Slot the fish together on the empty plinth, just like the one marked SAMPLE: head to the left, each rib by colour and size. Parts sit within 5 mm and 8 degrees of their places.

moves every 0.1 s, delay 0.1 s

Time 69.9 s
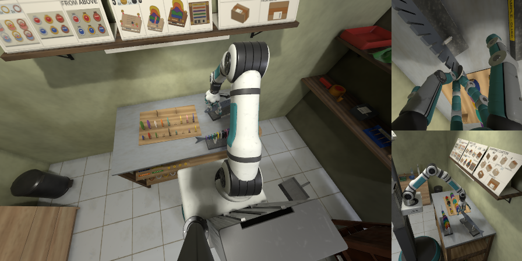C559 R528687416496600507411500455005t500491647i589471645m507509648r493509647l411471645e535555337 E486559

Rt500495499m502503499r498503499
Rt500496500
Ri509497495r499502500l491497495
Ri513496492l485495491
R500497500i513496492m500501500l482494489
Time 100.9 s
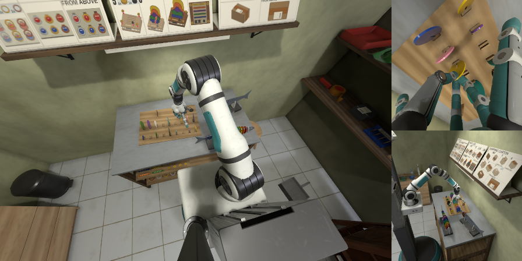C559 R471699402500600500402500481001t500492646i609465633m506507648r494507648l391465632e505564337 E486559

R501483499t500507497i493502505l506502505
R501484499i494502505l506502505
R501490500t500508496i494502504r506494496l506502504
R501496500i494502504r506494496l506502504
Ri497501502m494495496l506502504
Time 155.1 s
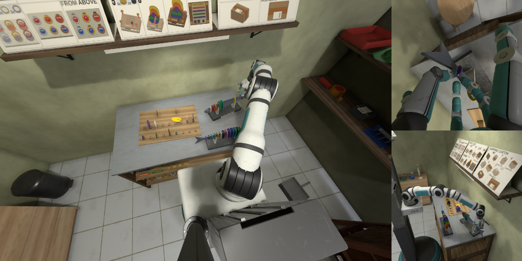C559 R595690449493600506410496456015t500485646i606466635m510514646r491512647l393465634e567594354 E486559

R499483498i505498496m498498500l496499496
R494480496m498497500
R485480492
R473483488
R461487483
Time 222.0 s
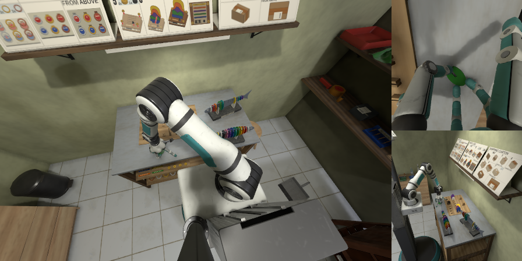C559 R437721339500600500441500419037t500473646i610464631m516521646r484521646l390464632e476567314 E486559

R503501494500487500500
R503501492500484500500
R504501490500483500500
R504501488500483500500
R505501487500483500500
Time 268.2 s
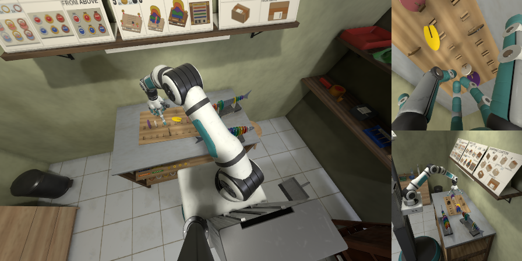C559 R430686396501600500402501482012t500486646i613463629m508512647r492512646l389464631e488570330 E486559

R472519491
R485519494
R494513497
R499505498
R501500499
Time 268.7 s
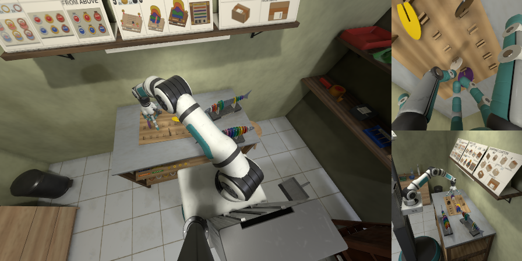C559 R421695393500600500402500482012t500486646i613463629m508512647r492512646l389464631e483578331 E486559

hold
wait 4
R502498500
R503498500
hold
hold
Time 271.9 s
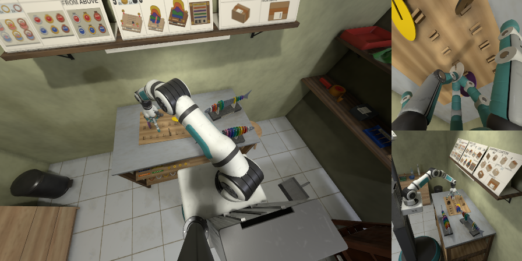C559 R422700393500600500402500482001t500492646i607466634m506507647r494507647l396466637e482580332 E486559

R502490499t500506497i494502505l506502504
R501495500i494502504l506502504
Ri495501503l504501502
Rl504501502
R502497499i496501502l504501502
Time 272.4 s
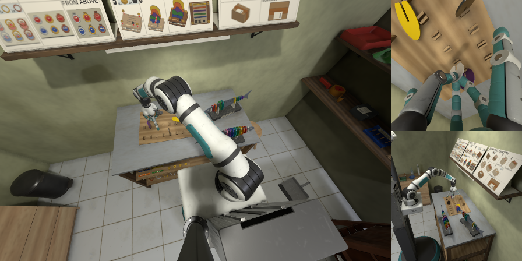C559 R422697393500600500402500482001t500492646i598468641m506507647r494507647l403469642e483579331 E486559

R503487499i496502502l505502503
R507475500i496502502
R517465503i496502502l503501502
R527462505i495501502
R536465507499498500500
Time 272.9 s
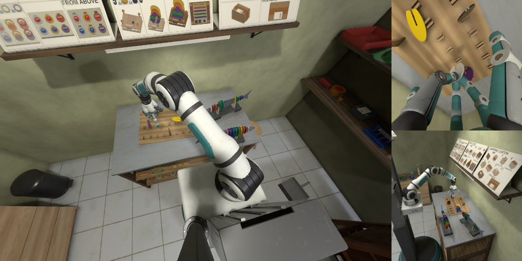C559 R427685394500600501402500482001t500492646i593470643m506507647r494507647l409471645e489568329 E486559

R543470508499497500500l500500499
R548476509500497500500
R549480509500497500500
R550483510500497500500l501500501
R551486511500497500500
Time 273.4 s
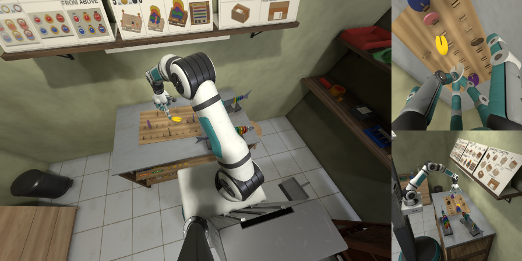C559 R451671399499600500403499477001t500492646i590471645m506507647r494507647l409471644e503555327 E486559

R552488511500497499500
R552490510500497499500
R552491510500497500500
R553492511500497500500l499500499
R553494511500497500500
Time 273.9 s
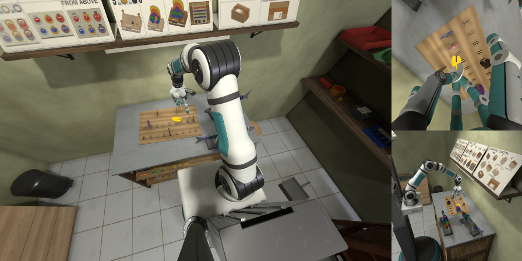C559 R479666406498600500404498471001t500492646i590471645m506507647r494507647l410471646e517549327 E486559

R552495511500497500500
R552495511500497500500m493494496l501500500
R553496511500497500500
R553497511500497499500
R552497511500497499500
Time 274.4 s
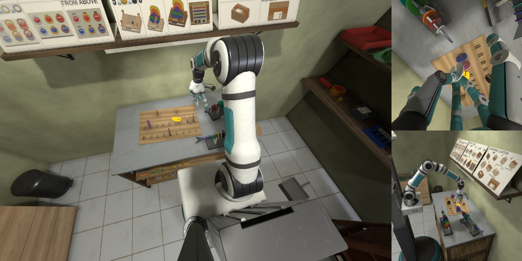C559 R508664412498600500406498465001t500492646i590471645m506507648r494507647l411471645e528547328 E486559

R552498512500497500500
R552498513500497500500
R552499513500497500500
R552500513500497500500
R552500514500497500500
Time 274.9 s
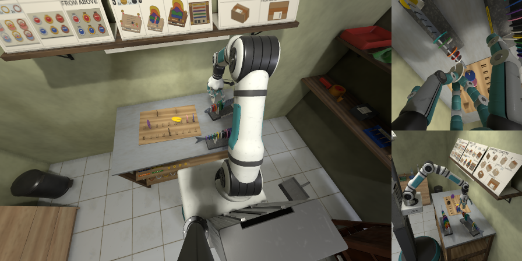C559 R536663420497600499409497460001t500492646i590471645m506507648r494507647l411471645e539550333 E486559

R551501514500497500500
R550502516m493493495r507494496
R549503518
R546505520501500499500
R539507521
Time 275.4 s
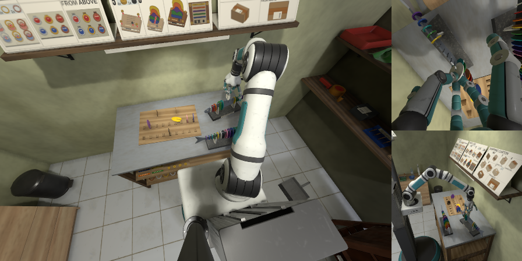C559 R564665429497600499410497457001t500492646i590471645m506507648r494507648l411471645e551560340 E486559

R525509520m494493495r506493495
R511512516t500506497
R503511508
R500507502
R499504499
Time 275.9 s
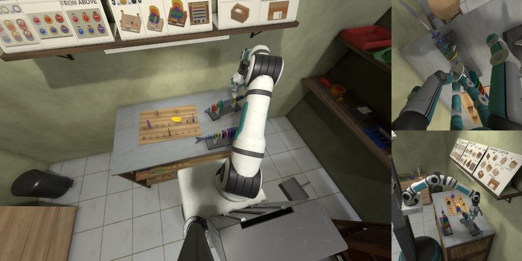C559 R573671438497600499410497457001t500492646i590471645m506507648r494507648l411471645e554569346 E486559

R499503498
hold
hold
R500499499
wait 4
R499499499
hold
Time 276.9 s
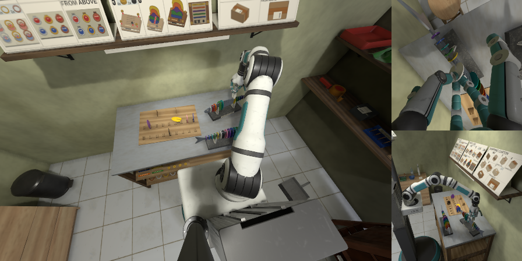C559 R573672438498600499410498457001t500492646i590471645m506507648r494507648l411471645e554569347 E486559

R499499499
hold
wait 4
R500501499499500501500
R499504499499499502500
R499511499499499501500
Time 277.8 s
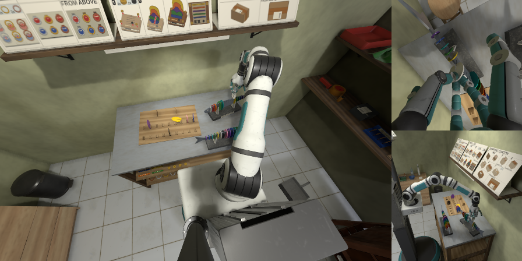C559 R573673438497600498410496456001t500492646i590471645m506507648r494507648l411471645e555570347 E486559

R500517499
R500516499
R500510499
R500506498
R500506498
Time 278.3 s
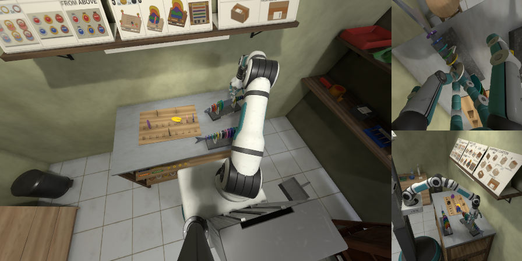C559 R573680438496600498410496456001t500492646i590471645m506507648r494507648l411471645e555574349 E486559

R500505499
R500504499
hold
hold
hold
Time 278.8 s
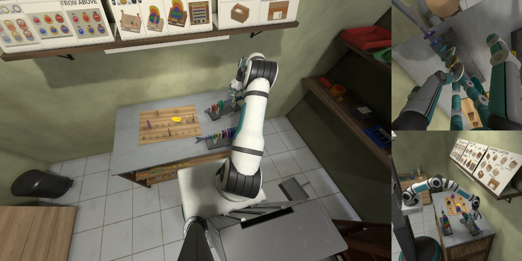C559 R573683438496600498410496456001t500492646i590471645m506507648r494507648l411471645e555575350 E486559

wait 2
R500503499
R500507499499500500500
R499507499
R499505499
hold
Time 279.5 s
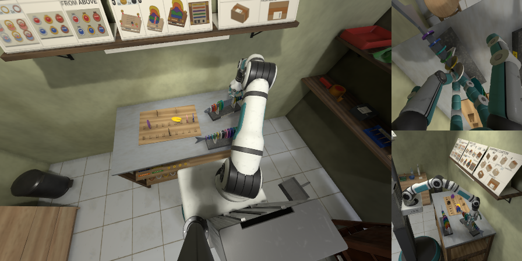C559 R573686438496600497410495456001t500492646i590471645m506507648r494507648l411471645e555577351 E486559

hold
hold
R500499499
Rt500504498m495495497r505495497
Rt500501499m498498499r502498499
R500500499t500499500m500501500r500501500
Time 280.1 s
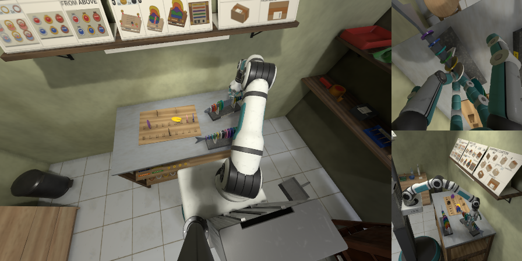C559 R573686438496600497410495456002t500492647i590471645m506507648r494507648l411471645e555577351 E486559

hold
Rm500501500r499501500
Rt500499500m500501500r499501500
R500498499t500497500m502502500r498503500
R500495499t500494500i508498496m503505499r496507500l492497496
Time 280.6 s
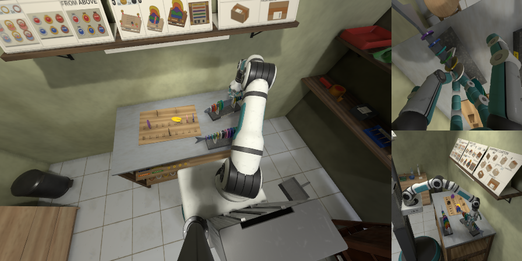C559 R573686438496600497410495456005t500490647i590471645m508508649r493507648l411471645e555577351 E486559

R500491499i513496493m502504498r497506499l485495491
R500486498t500498500i513496492m501503499r499503499l484495491
R498483497i513496491l485496490
R488485493i511496491m499500500r501499500l490497492
R476490488l494498495
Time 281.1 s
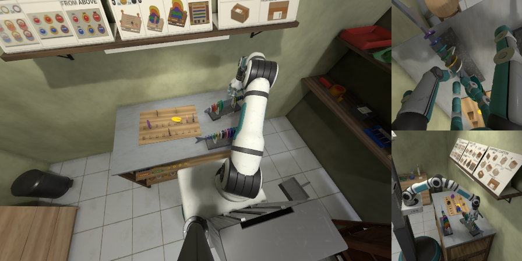C559 R572680437496600497410495456014t500485647i605466635m509512647r490513647l392465634e554572349 E486559

R466494482500501500500i506498495l496499496
R459495478500502500500
R455496475500503499500l496499496
R454498475500503499500
R454499476500503500500
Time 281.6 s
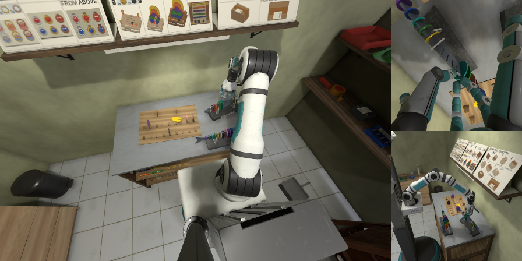C559 R551678426497600497409497459013t500485647i613463629m509512647r491512647l390465632e543559341 E486559

R455499476500504500500
R455498475500504500500
R455498475500503500500
R455499476500503500500
R455500476500504500500
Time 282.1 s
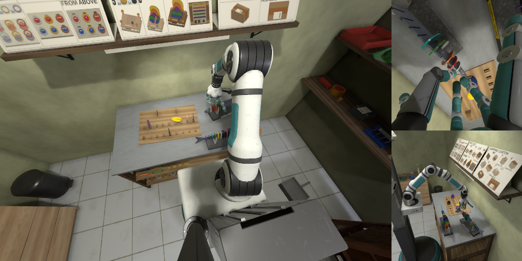C559 R526677413498600498406498465013t500485647i613463629m509512647r491512647l390465632e532551334 E486559

R455500476500504500500
R456500476500503500500
R456501476500503500500
R455501476501504500500
R455502476500504500500
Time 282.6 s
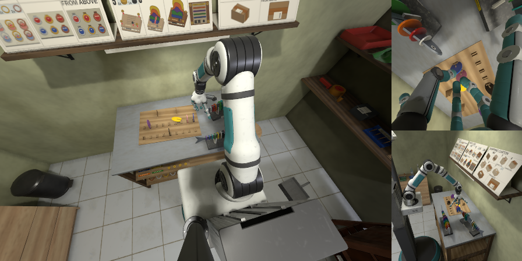C559 R500678400499600499404499472013t500485647i613463629m509512647r491512647l390465632e521548327 E486559

R456503475500503500500
R456505476500503500500
R456505476500503501500
R457507476500503501500
R458510476500504500500
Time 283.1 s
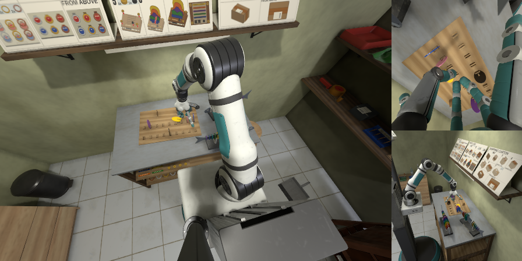C559 R475681387500600500402500478013t500485647i613463629m509512647r491512647l390465632e510548323 E486559

R458514477
R459517478
R466521481500501501500
R474524485
R484523491
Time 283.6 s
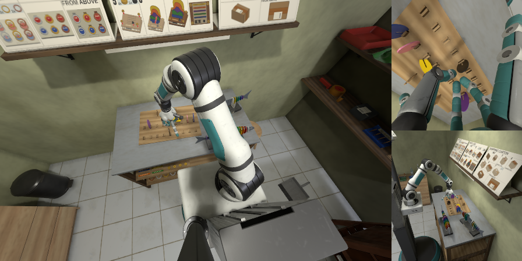C559 R454691376501600500402501482013t500485647i613463629m509512647r491512647l390465632e497555323 E486559

R494518495
R499510498
hold
hold
hold
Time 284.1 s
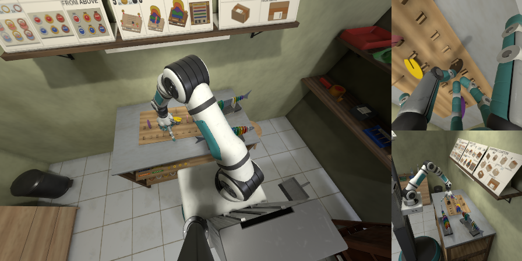C559 R450698374500600500402500482013t500485647i613463629m509512647r491512647l390465632e495558324 E486559

hold
hold
hold
R502499500
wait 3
R501507500
R501515500500499500500
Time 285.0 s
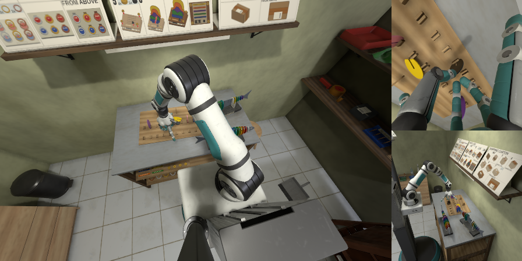C559 R450698374500600500402500482013t500485647i613463629m509512647r491512647l390465632e494559325 E486559

R501514500
R502508499
hold
hold
R501499499
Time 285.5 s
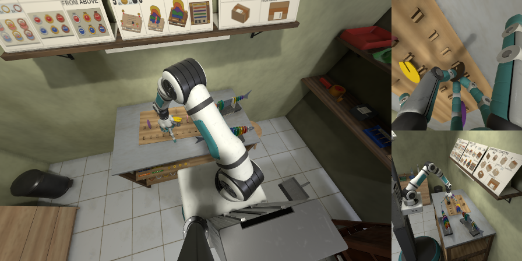C559 R451704374500600500402500481013t500485647i613463629m509512647r491512647l390465632e493562326 E486559

hold
Rt500502500m499498500r501499500l497499497
R501500499t500505500m497496500r503496500
R501501499t500505500m497495500
Rt500506500m496495500r504496500
R501499500t500506500m495494501r504495500l498499498
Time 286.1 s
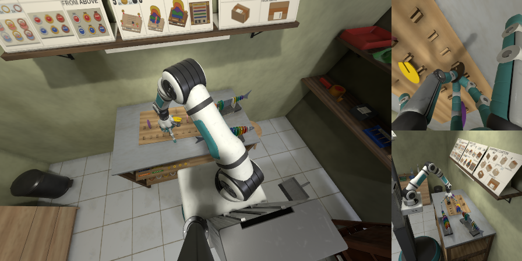C559 R451705374500600500402500481005t500490647i613463629m507508648r493509647l389464631e493562327 E486559

Rt500503500m495494501r505494502
Rt500503498m497496497r504495499
Rt500506495i497501503m495494493r505495494l501500500
R501499499t500508494i494502505m494494492r505494491l505501504
R501496499t500508495i494502505r505495493l507502506
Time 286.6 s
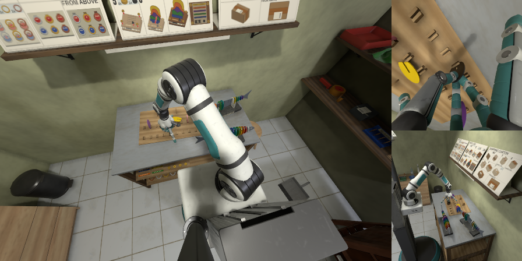C559 R451704374500600500402500481001t500492646i611464631m506507648r493507648l392465634e493562327 E486559

R501492499t500506497i494502505m495494495l506502504
R501488499i494502505l504501503
R501484499i494502505l503501502
R501482500i494502504m495493495l505502503
R501484500i494502504r504495496l503501502
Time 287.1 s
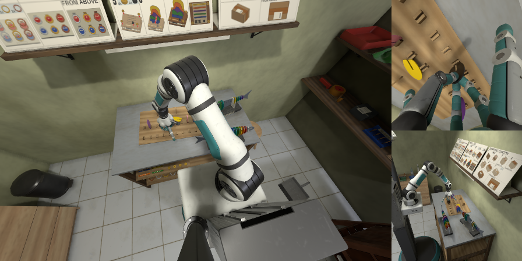C559 R451698374500600500402500481002t500493646i602467639m506507648r494508647l400467640e495558324 E486559

R501490500i495502503l504501502
Ri494502504l504501502
hold
R501499499i496501502l504502502
R502497499
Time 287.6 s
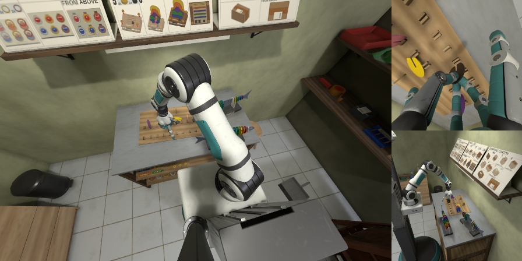C559 R451696374500600499402500481002t500493646i594469643m506508648r493508647l406469643e495557323 E486559

R503486500r504495497l504502502
R505474501t500506496i498501501m495494496r505494496l504501502
R513465504m495493495
R522460507500499500500
R531462511500498500500i498501501m496493496r506493495
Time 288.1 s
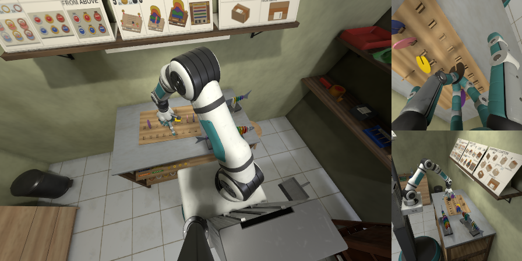C559 R456681377500600500402500481002t500493646i591470644m506508648r494508647l411471645e503549319 E486559

R538467514500497499500
R543474517500496499500
R546480518499496500500
R548484519499497500500
R549487519500497499500
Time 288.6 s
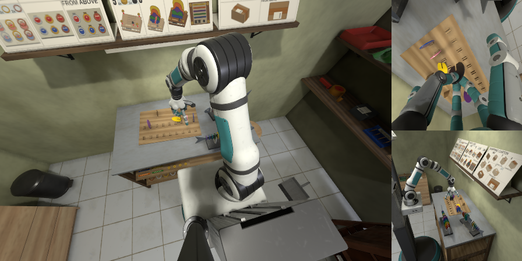C559 R479668386500600499403499475002t500493646i590471645m506508648r494508647l411471645e516542316 E486559

R549491519500497499500
R549493519500497500500
R550495520500497500500
R550496520500497499500
R549497520500497499500t500505497i499500500m496494496r507493494
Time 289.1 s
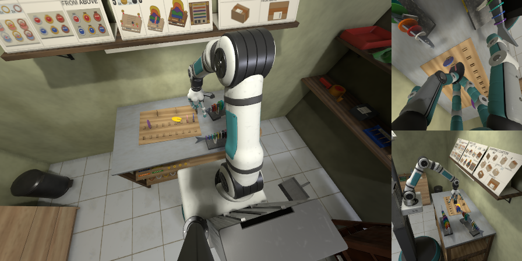C559 R506665398500600499405499469002t500493646i590471645m506508648r494508647l411471645e527541319 E486559

R549498520500496499500
R550500520500496499500
R549500520500497500500
R549499521500497500500
R549499522500497499500
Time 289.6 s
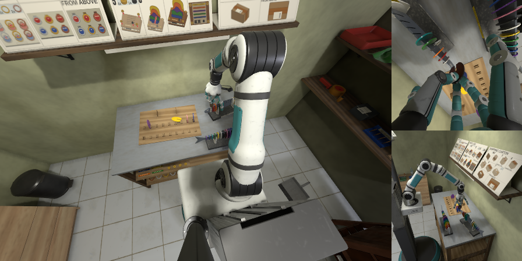C559 R533665409500600498407499462001t500493646i589471645m507507648r494508647l411471645e536545326 E486559

R548499523500497499500
R547499524500497500500
R547500525
R545500526501498499500
R541501528
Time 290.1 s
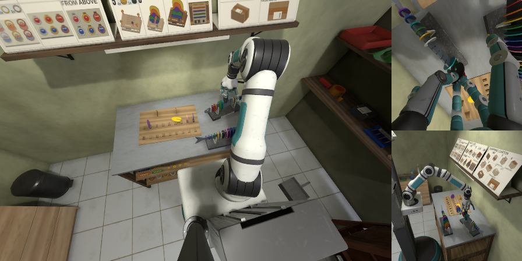C559 R558665423500600497409499458001t500493646i589471645m507507648r494508647l411471645e546554336 E486559

R535503528
R522507525
R509509520
R502508511
R499506502
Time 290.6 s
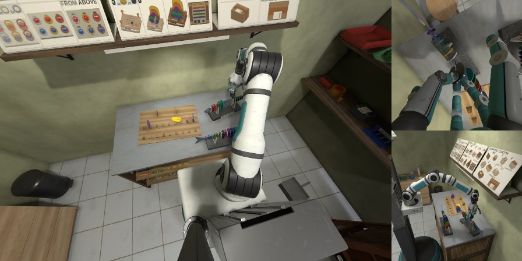C559 R569669436501600497410500457001t500493646i589471645m507507648r494508647l411471645e551566345 E486559

R499504499t501505498m496495497
R500503499
hold
Rm494494495r506493495
hold
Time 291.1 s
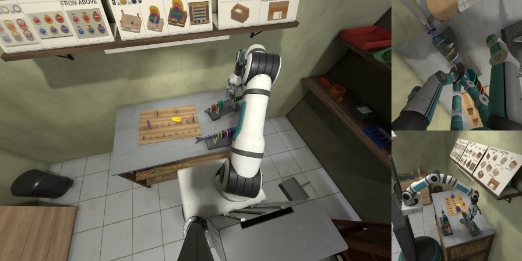C559 R569671436501600498410500457002t500493646i589471645m507507648r495508647l411471645e551566345 E486559

hold
Rt501506497r504494497
Rt501506497
hold
Rt501505497r505494496
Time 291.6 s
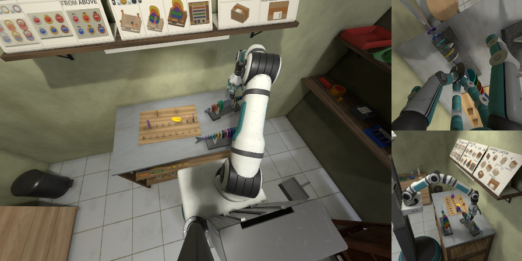C559 R569671436501600498410500457002t500493646i589471645m506508648r494508648l411471645e551566345 E486559

Rt501505497m494493495r505494495
Rt501505497
R499499498
hold
R499499498
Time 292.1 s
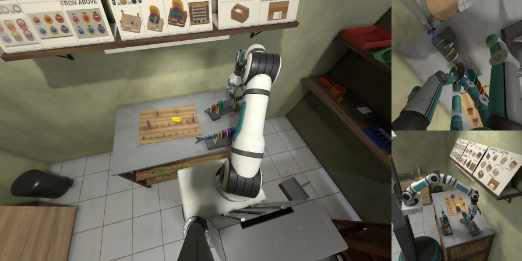C559 R568671436501600498410500457002t500493646i589471645m506508648r494508647l411471645e551566345 E486559

hold
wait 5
R500501499500501501500
R500504500500502501500
R501511500
R500518499
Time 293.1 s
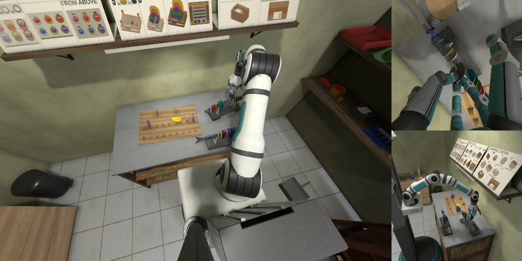C559 R568672436500600498409499459002t500493646i589471645m506508648r494508647l411471645e551568346 E486559

R500517498
R500512499
R500509499t501504498r506494495
R500507499
R500505499
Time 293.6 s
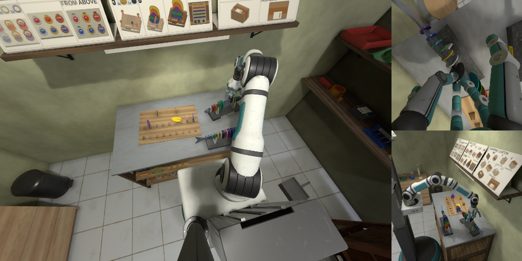C559 R568681436500600498409499459002t500493646i589471645m506507648r494508647l411471645e552571348 E486559

R500503499t500505497r504494496
hold
hold
hold
Rt501504498r505494496
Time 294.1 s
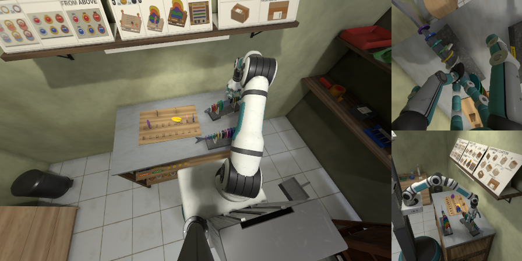C559 R568682436500600498409499459002t500493646i589471645m506507647r494508647l411471645e552571348 E486559

hold
hold
R499503499500500499500
R499507499t500505497
R500507499499500499500
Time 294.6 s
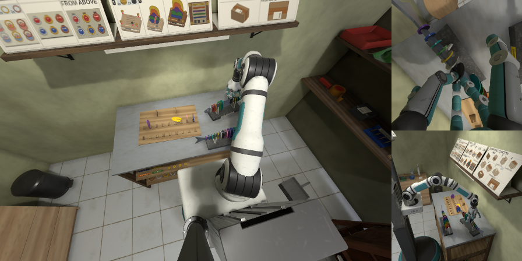C559 R568684436501600498409500459002t500492646i589471645m506507647r494508647l411471645e552572349 E486559

R500504499
hold
hold
hold
R500500499t500502499m497496497r502497498
Rt500500501m500499500r500499500
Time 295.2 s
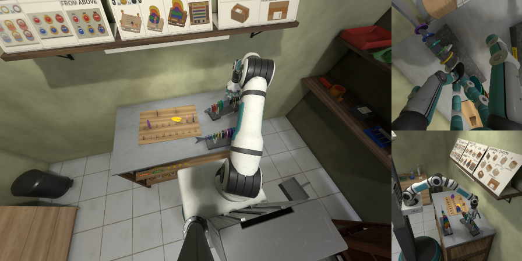C559 R568685436502600497409500459002t500492646i589471645m506507647r494508647l411471645e552573350 E486559

Rt500499500m500501500r500501500
Rm500501500r500501500
Rt500499499m500501500r500501500
R500497499m501501499r499501499
R500494499t500496499m502503499r498503499
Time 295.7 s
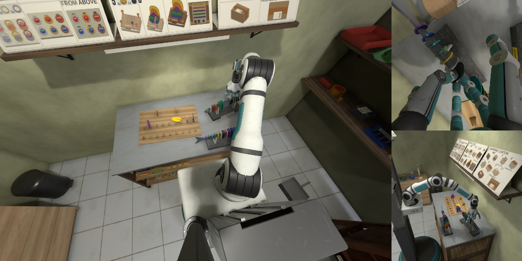C559 R568685436502600497409500459006t500490646i589471645m507509648r493509647l411471645e552573350 E486559

R500490499t500496500
R500484499i510497495m502503500r499502500l490497495
R498480498i516495491m500502500l487496492
R488483494t500499500i518494488l483495489
R476488490l485495489
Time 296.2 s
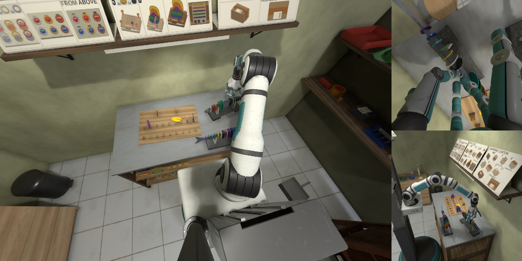C559 R566677435501600497409500459012t500486646i603467638m509512647r491512646l399467639e550568347 E486559

R464493486500502500500i509497492l489496491
R457496483501504500500i506498495
R453497482501504500500l498499498
R452498482500504501500i502499498
R452499482500504501500
